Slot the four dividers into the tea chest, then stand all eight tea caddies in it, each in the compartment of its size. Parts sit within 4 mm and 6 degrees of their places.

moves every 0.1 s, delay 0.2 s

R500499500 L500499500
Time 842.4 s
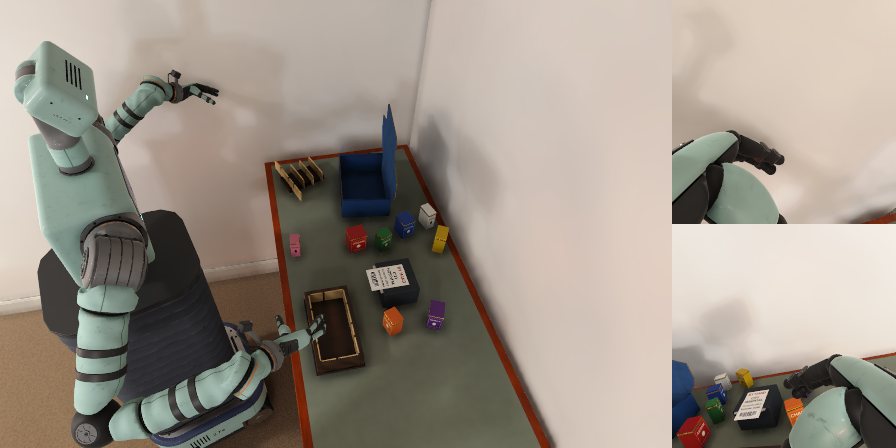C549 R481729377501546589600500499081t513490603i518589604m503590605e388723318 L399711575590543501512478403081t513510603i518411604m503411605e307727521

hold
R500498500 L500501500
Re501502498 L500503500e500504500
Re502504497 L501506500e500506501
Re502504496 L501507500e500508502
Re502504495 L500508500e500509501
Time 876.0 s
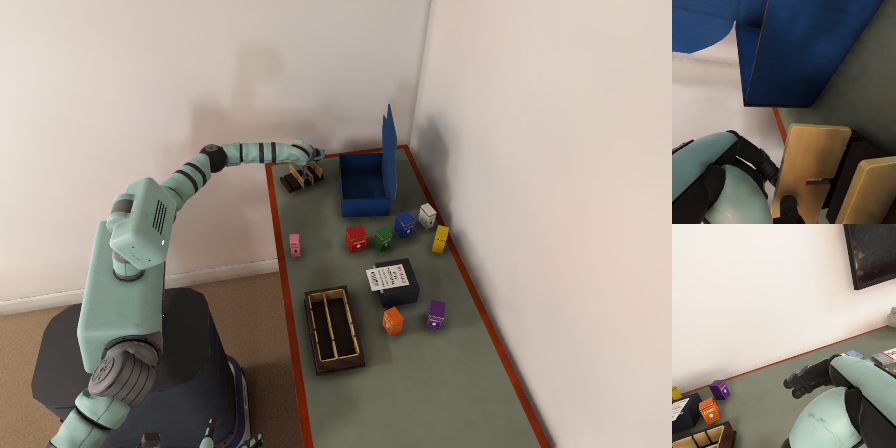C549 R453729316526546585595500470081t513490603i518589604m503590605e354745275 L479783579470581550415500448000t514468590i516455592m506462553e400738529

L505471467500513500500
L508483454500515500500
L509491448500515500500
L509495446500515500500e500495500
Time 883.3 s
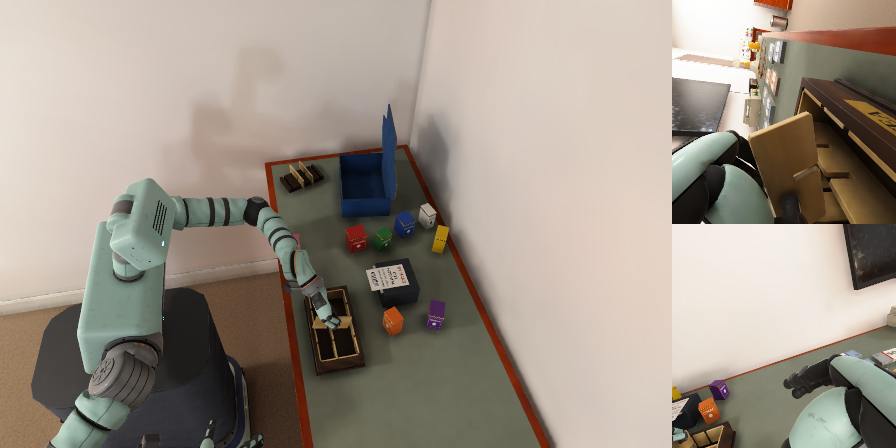C549 R453729316526546585595500470081t513490603i518589604m503590605e354745275 L503778403559581501478515596000t516469590i516455592m506462553e438757488

L498486500
L499491500
hold
hold
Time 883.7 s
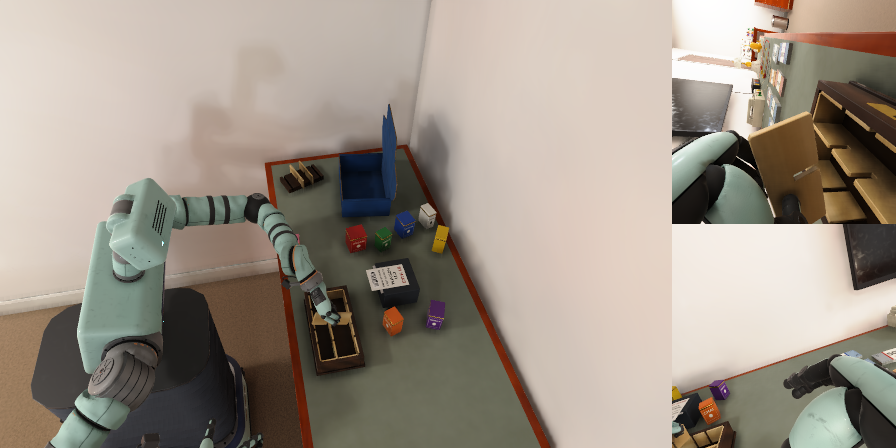C549 R453729316526546585595500470081t513490603i518589604m503590605e354745275 L503773403559581501478515596000t516469590i516455592m506462553e439754488

Lt501484490
L499499501500500499500
L499500501502501496500
L499501500505501494500
L499502500506501492500
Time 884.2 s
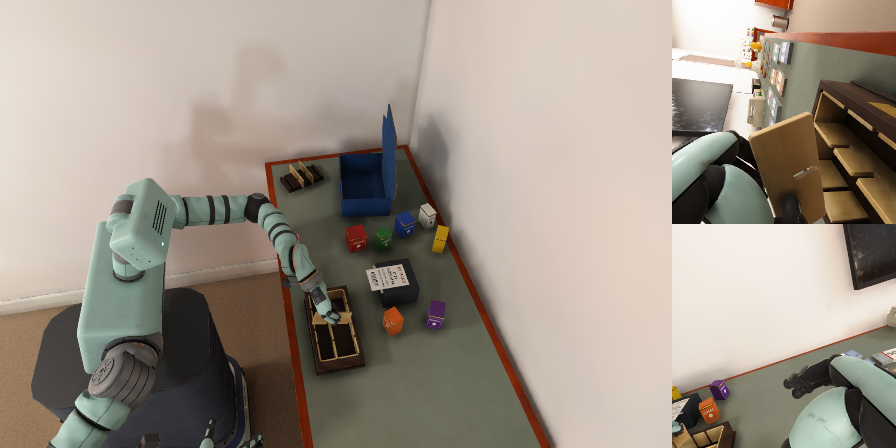C549 R453729316526546585595500470081t513490603i518589604m503590605e354745275 L503773403560580501478515596000t516469590i516455592m506462553e439754488

L498502500506502492500
L498502501506502492500
L499501501506501492500
L499501500505501492500
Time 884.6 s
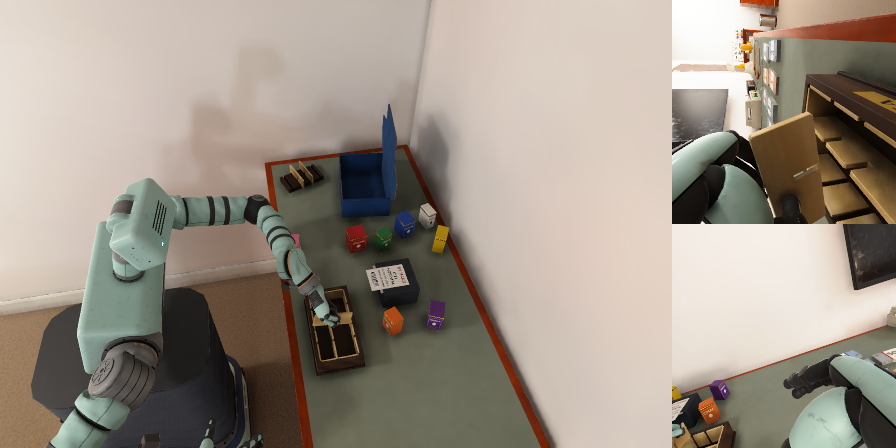C549 R453729316526546585595500470081t513490603i518589604m503590605e354745275 L503774403568573506482509598000t516469590i516455592m506462553e438755487

L498502500506501492500
L498502501506501492500
L499502501506502492500
L499502500506502492500
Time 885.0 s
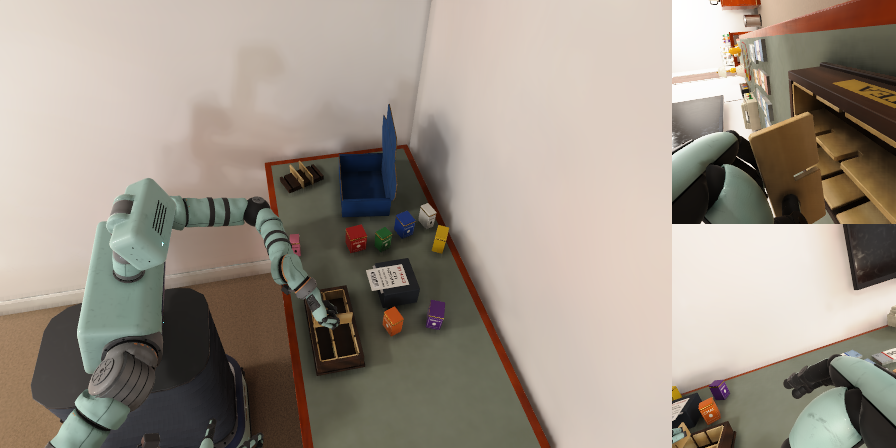C549 R453729316526546585595500470081t513490603i518589604m503590605e354745275 L504775403577563511484502599000t516469590i516455592m506462553e438757487

L499502500505501492500
L498502500503501494500
L498501500
L498501501501500497500
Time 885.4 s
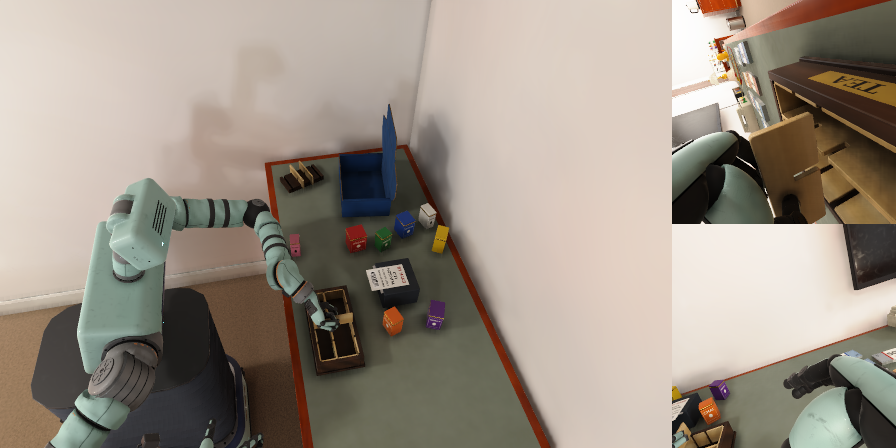C549 R453729316526546585595500470081t513490603i518589604m503590605e354745275 L504776403584552514486495599000t516469590i516455592m506462553e437759486

L497502501501500496500
L497502500
L497501500500500498500
L497501501500500500500
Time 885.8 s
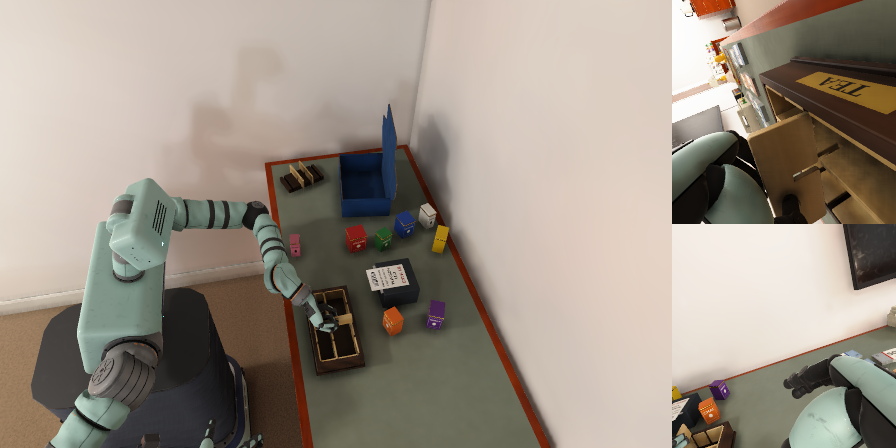C549 R453729316526546585595500470081t513490603i518589604m503590605e354745275 L503778403587548515487494599000t516469590i516455592m506462553e436761487

L498502501
L499502501499500503500
L499503501499500504500
L500503501499500505500
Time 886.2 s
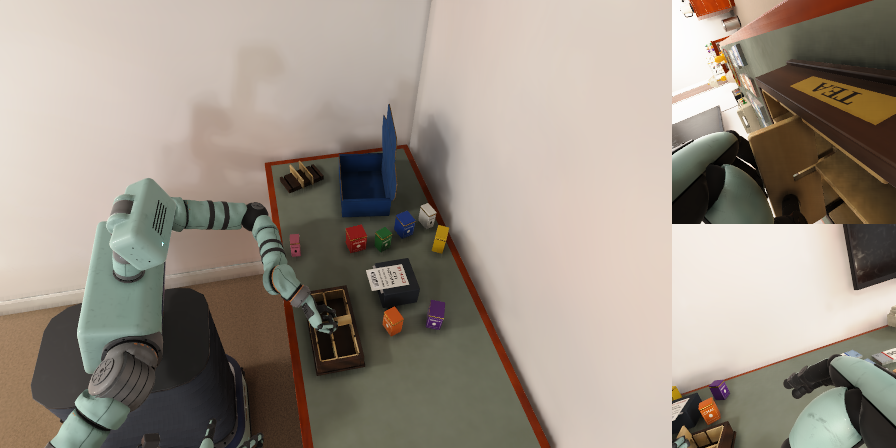C549 R453729316526546585595500470081t513490603i518589604m503590605e354745275 L503779403587547515486494599000t516469590i516455592m506462553e436763486

L500503501499500505500
L501501501499500504500
hold
hold
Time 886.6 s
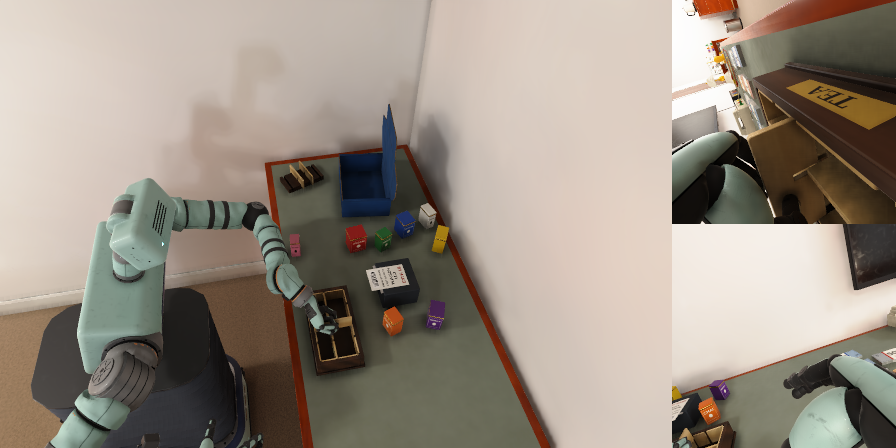C549 R453729316526546585595500470081t513490603i518589604m503590605e354745275 L503781403583553514487495599000t516469590i516455592m506462553e436761486

hold
L498503501
L498508501
L499510501t500484490
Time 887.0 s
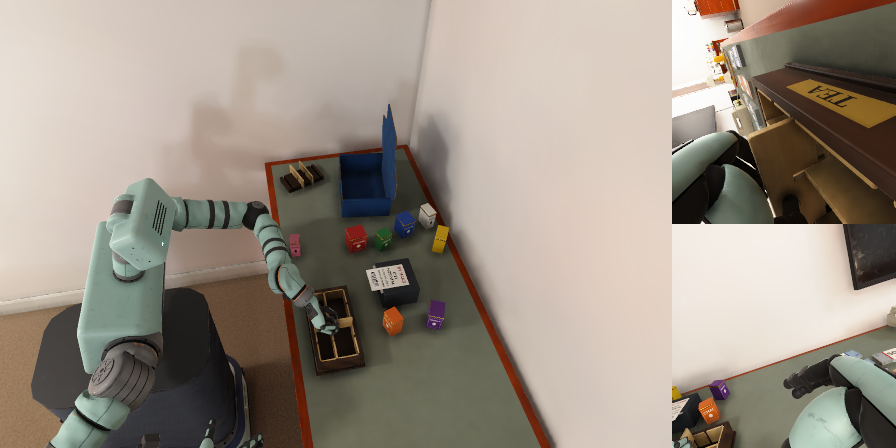C549 R453729316526546585595500470081t513490603i518589604m503590605e354745275 L504781403582555514487495599000t516469590i516455592m506462553e436761486

L499509501501500499500
L499508501
L499507501
L499507501500501500500
